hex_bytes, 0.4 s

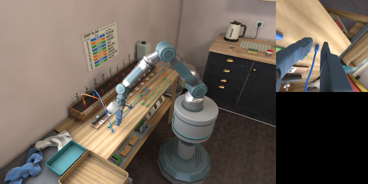R -150 935 885, -17 86 -48, -9 -50 -86, 24. Base. Camera 1001, -1 60 80, 100 1 0

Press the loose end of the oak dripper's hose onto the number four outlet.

7C37E89BE7D08128D1BAF800800800
